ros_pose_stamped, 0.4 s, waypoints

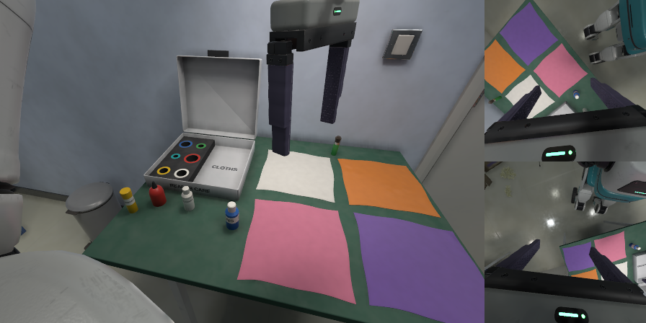R 345 -274 473, 0 0 -100, 0 100 0, 128. L 444 160 337, 0 -10 -99, -99 13 -1, 128. Base. Head 38 36. Camera 139 54 495, 64 50 -59, 61 -79 0
right_pose: {position: {x: 0.3451, y: -0.2739, z: 0.4728}, orientation: {x: 0.001, y: 1.000, z: 0.000, w: 0.000}}
right_gripper: {position: 0.1280}
left_pose: {position: {x: 0.4437, y: 0.1600, z: 0.3371}, orientation: {x: 0.660, y: -0.749, z: 0.038, w: 0.033}}
left_gripper: {position: 0.1280}
base: {forward: 0.0000, left: 0.0000, turn_left: 0.000}
head: {pan: 0.662, tilt: 0.628}

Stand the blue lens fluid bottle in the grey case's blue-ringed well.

right_pose: {position: {x: 0.3451, y: -0.2740, z: 0.4727}, orientation: {x: 0.001, y: 1.000, z: 0.000, w: 0.000}}
left_pose: {position: {x: 0.4424, y: 0.1875, z: 0.3038}, orientation: {x: 0.807, y: -0.584, z: 0.073, w: 0.038}}
base: {forward: -0.0002, left: 0.0000, turn_left: 0.000}
head: {pan: 0.659, tilt: 0.627}
